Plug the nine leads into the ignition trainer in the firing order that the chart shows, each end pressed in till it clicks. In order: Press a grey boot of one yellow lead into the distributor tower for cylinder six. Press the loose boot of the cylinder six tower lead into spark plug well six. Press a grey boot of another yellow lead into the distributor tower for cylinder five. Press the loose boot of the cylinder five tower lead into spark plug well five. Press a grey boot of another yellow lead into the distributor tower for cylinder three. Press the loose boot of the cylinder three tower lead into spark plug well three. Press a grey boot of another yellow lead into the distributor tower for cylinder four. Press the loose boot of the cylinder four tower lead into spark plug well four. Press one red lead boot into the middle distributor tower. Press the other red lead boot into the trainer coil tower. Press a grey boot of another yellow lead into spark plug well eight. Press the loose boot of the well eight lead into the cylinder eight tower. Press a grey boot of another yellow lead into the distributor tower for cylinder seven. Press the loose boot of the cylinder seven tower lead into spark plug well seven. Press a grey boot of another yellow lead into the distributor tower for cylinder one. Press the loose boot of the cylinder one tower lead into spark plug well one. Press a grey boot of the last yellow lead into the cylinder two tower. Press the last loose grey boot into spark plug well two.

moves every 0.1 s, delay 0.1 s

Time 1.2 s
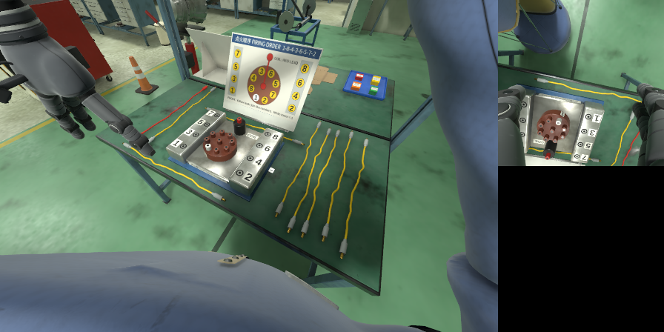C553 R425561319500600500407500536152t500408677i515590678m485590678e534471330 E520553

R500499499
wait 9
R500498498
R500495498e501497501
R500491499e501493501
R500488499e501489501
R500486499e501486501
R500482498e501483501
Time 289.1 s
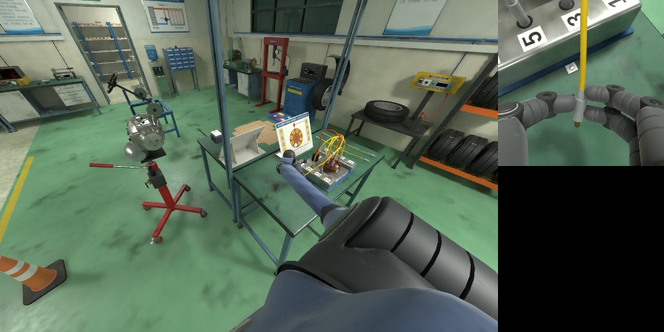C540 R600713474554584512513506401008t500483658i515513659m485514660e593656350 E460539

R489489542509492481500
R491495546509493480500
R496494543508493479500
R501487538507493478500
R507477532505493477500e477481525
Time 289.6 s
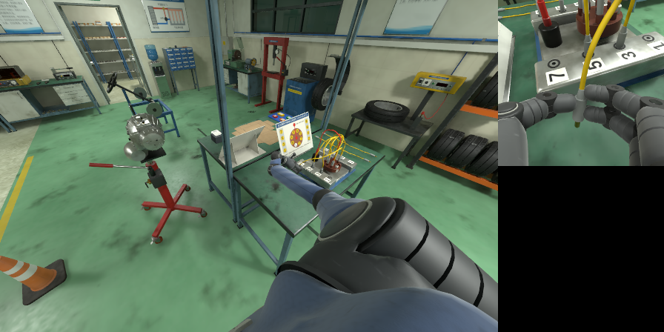C540 R599707498578555530529511405008t500483658i515513659m485514660e586647363 E460539

R512470526504493477500
R519471524504492478500
R523478522503492478500
R527492519503492481500
R527505516503493485500e474505503
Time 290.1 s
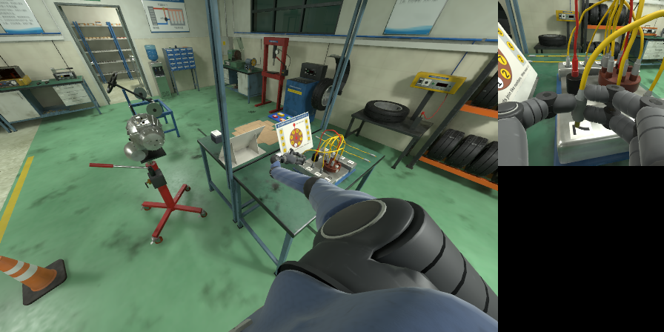C540 R609695513588518543544501410008t500483658i515513659m485514660e577638375 E460539

R524511512502495491500e472504504
R518509508e474502505
R509504502500499500500e483501504
R502500498e491501502
Re494500502
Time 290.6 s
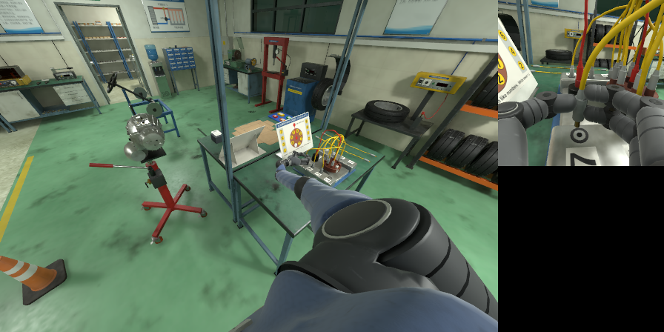C540 R618700519587507548549497413008t500483658i515513659m485514660e567639376 E460539

hold
hold
R500499497498500501500
R500500497496500501500
R501501497496500500500
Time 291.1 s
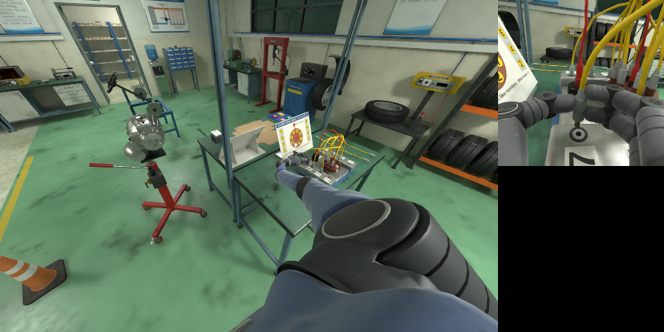C540 R619700519587509548549495413008t500483658i515513659m485514660e569639376 E460539

R500502497
R499503497499500501500
R500503497
R500502497500500500500
R500501497
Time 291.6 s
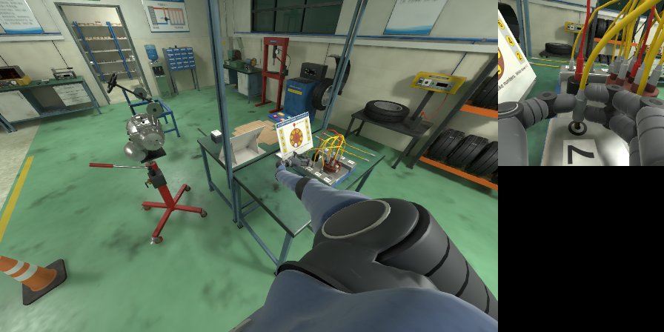C540 R619703519587511548548494413008t500483658i515513659m485514660e568639376 E460539

R500500497
hold
hold
R500497498
R500498498
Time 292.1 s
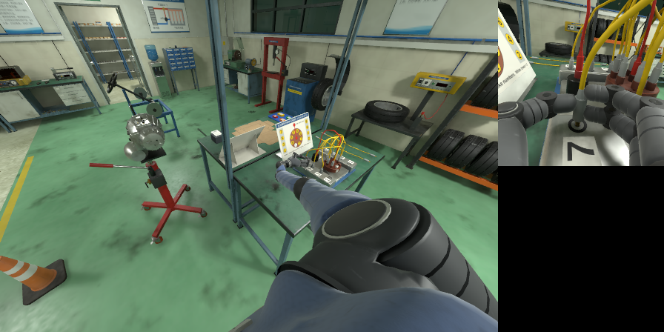C540 R619704519587511548548493413008t500483658i515513660m485514660e566640377 E460539

R500501498
R500504498
R499507497
R499507498
R500508498e478498505
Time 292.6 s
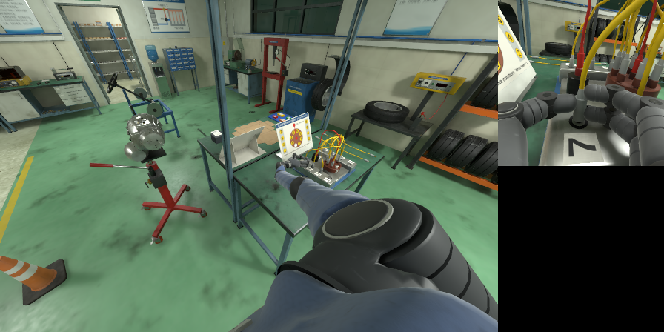C540 R619706520587511548548493413008t500484657i515513659m485514660e562640378 E460539

R500508497e486499503
R501506497e489500502
R500504497e491500502
R500501498e496500501
R500497498
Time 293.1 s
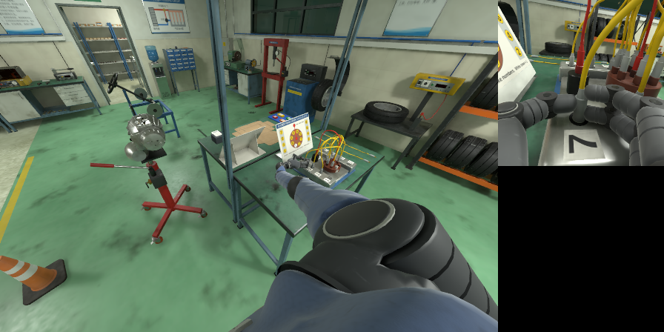C540 R619708520587511548548494413008t500484657i515513659m485515660e560640380 E460539

R500496497
hold
hold
R499496497500500500500
hold
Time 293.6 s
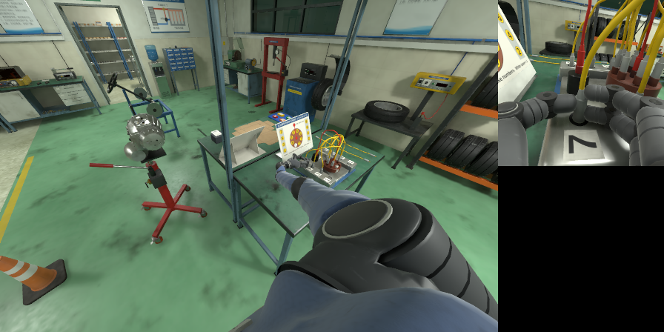C540 R619707519587511548549493413008t500484657i515513659m485514660e563640377 E460539

R500496497
hold
R500496497500500500500
hold
hold
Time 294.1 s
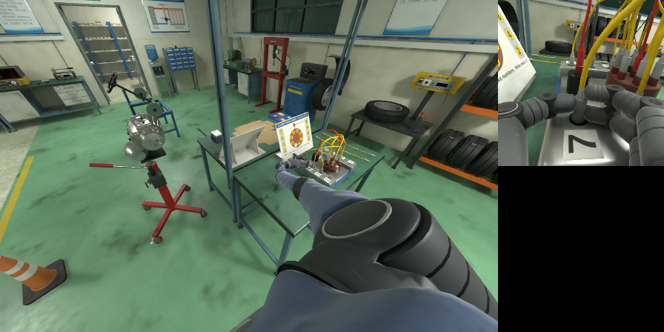C540 R619707519587512548549493413008t500484657i515513659m485514660e565640377 E460539

hold
Rt500517490m500483492
Rt500515491i500488493m500486493
Rt500505497i500497497m500496497
Rt500495501i500507500m500506499
Rt500492501i500510501m500508500
Rt500491502i500510501m500508500
Rt500495501i500506501m500505501
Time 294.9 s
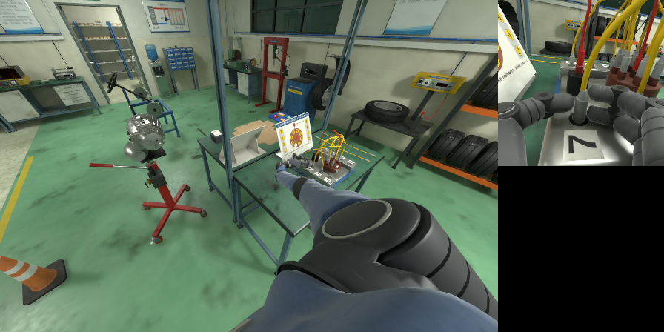C540 R619707519587512548549493413020t500478658i515520660m485520660e565640376 E460539

Rt500499500i500502500m500502500
R499497496
R494496493501500499500i500499500
R485494489
R478493486500498500500e503509492
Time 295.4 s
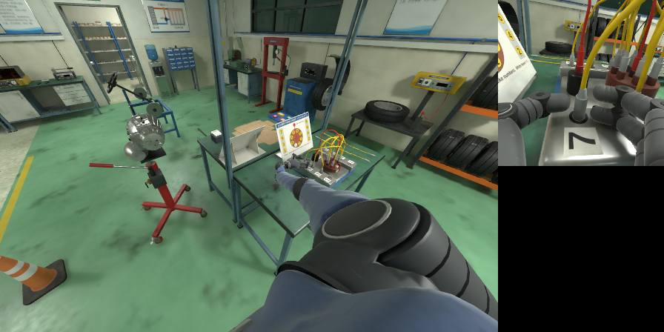C540 R617707517587511548549493413026t500475658i515523660m485523660e565640376 E460539

R478490485499494502500e520513484
R479488485498492503500e530514480
R482486487497490503500e534512479
R482485492496488503500e538507478
R482481497496485503500
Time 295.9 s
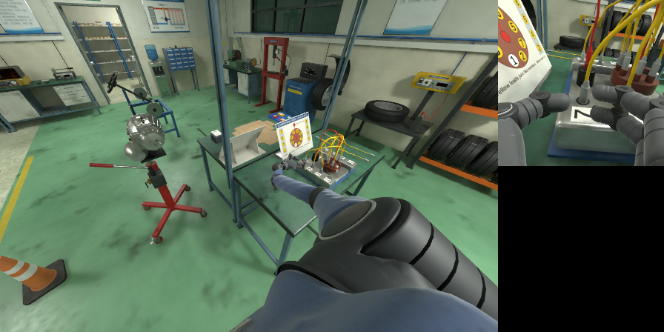C540 R603702512577520560563492422025t500475658i515523660m485523660e587646364 E460539

R481481498495484504500
R481479499494483505500
R479475501493481505500
R476473502492479505500e542494473
R479474497491479504500e535502468
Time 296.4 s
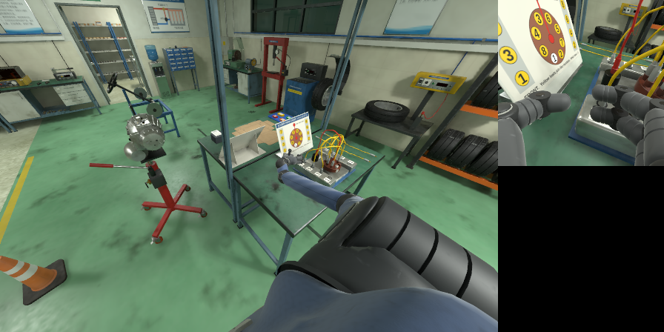C540 R591692513552535578585490447025t500475658i515523660m485523660e612642351 E460539

R488478488491480504500e529510462
R495483481491482504500
R498484479491483503500
R504489473489483502500
R510493467488482502500
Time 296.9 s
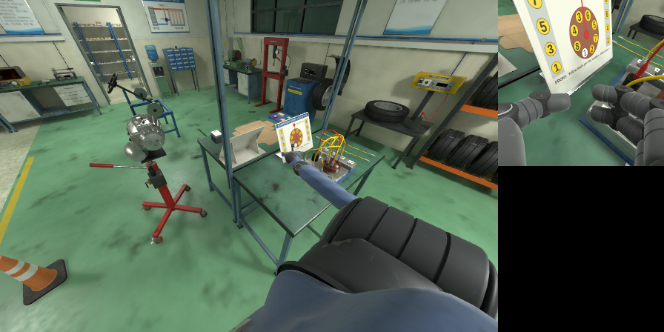C540 R586685506526550583596489476025t500475658i515523660m485523660e623646335 E460539

R515496463488483502500
R518499460487484501500
R520501459486485501500
R523503458485485500500e510496490
R527505456484486499500e518484498
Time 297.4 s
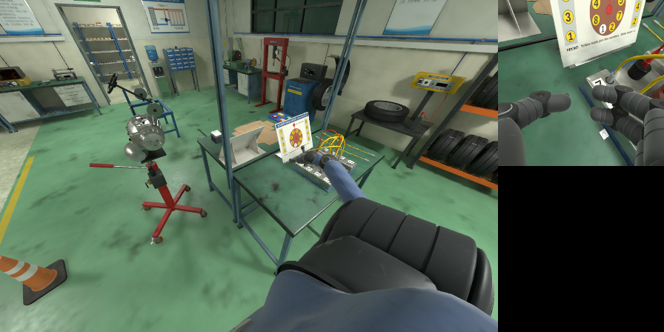C540 R594685485502568573599489508025t500475658i515523660m485523660e627653317 E460539

R530506456482488499500e521477504
R532507458482489498500e523472509
R533508463482491497500e529463512
R533508467483493497500e527461515
R535509470483497497500e520466516
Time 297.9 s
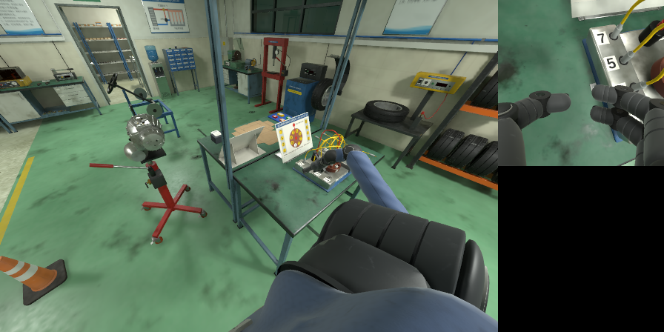C540 R610690463492586551595491531025t500475658i515523660m485523660e640642315 E460539

R538511471483501497500
R542513472482504497500e519461518
R544513474482505497500e527444520
R544514477483505497500e529432523
R544515478484506497500e522433526
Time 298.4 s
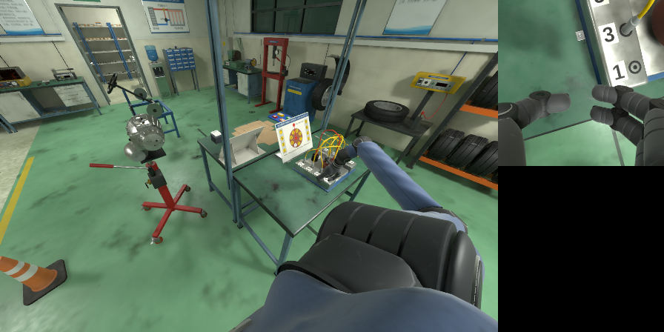C540 R634699447498598521596496528025t500475658i515523660m485523660e655615322 E460539

R545516479485506498500e514435531
R544517480485506498500e505440535
R537520483488505499500e495465534
R526524487492505500500e490490523
R515526490496504501500
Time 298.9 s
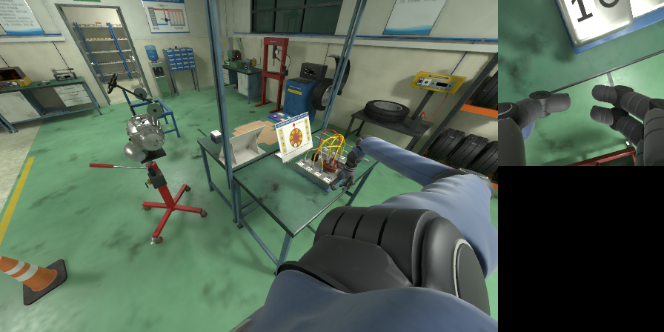C540 R655711437500600498598501518025t500475658i515523660m485523660e658592335 E460539

R506523495
R501516497
R499506498500500499500
hold
R499497497500500500500
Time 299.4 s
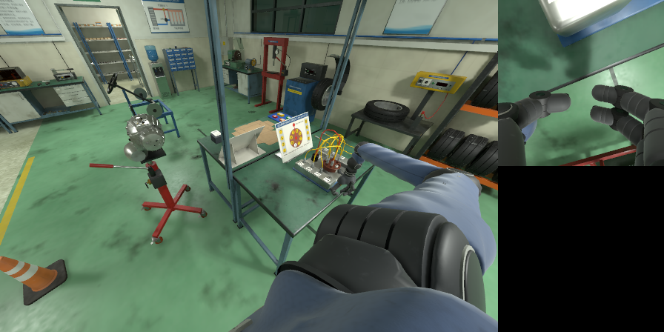C540 R656719436500600496599501516025t500475658i515523660m485523660e655594337 E460539

R499498497
hold
B499498501
B497496501
B496495502
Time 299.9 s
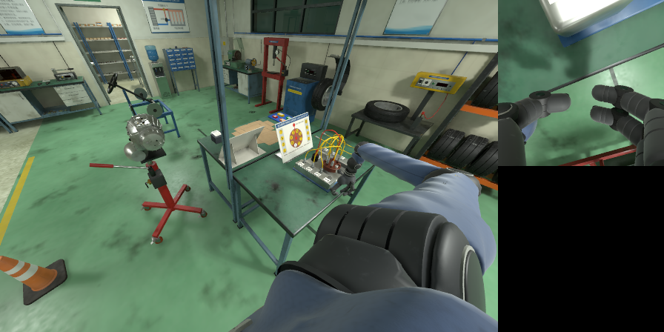C540 R657718436500600496599501516025t500475658i515523660m485523660e656594337 E460539

B495493503
B493491503
B492490504
B491488505
B489486505
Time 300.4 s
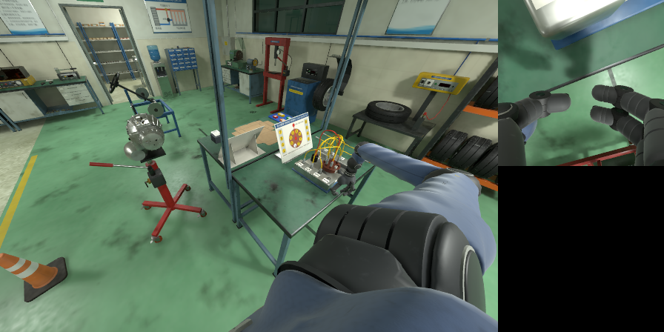C540 R656719436499600496599501516025t500475658i515523660m485523660e655594337 E460539

B488484505
B487483506
B486481507
B484479508
B483477508
